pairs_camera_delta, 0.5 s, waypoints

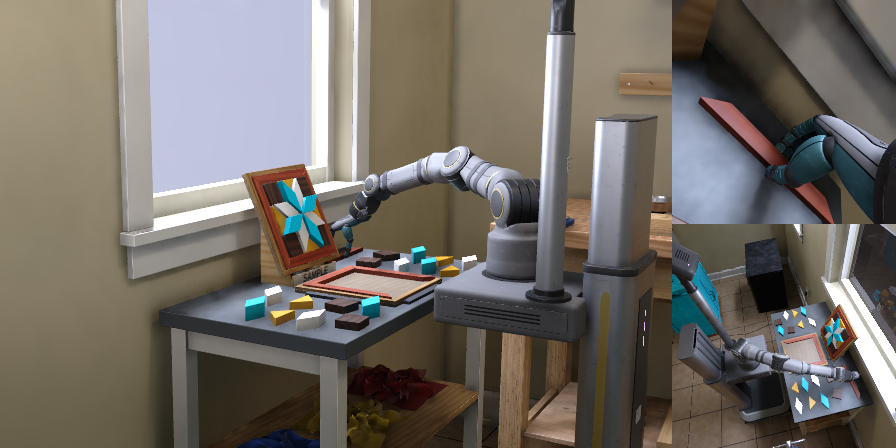R 12 80 2516, -1 99 17, -89 -8 45, 20, tips 13 23 105, 18 55 106, 4 56 105. Base. Camera 527, 1 -99 -17

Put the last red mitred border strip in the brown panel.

position x=+36 y=-29 z=-15 rotation rx=+0.0 ry=+0.4 rz=+0.6 grip=-14 thumb thumb_x=+1 thumb_y=+6 thumb_z=-1 index index_x=+0 index_y=-3 index_z=+0 middle middle_x=+0 middle_y=+0 middle_z=-1 | base forward=+1 left=+0 turn_left=+0.0
